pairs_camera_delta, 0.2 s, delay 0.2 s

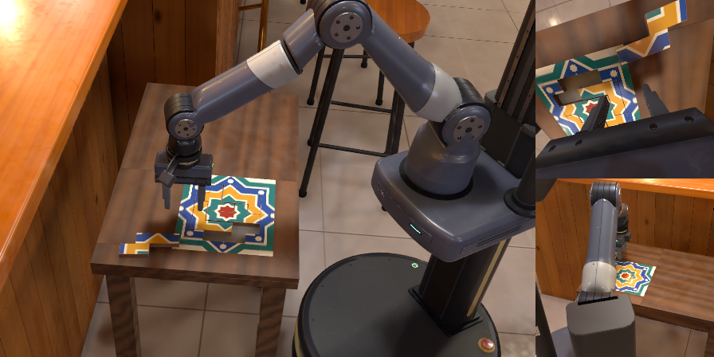R -175 51 1349, -8 75 66, -100 -6 -6, 57. Camera 1762, 8 -75 -66

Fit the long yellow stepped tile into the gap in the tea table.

position x=-49 y=+42 z=-31 rotation rx=+0.3 ry=-2.2 rz=-2.1 grip=+49
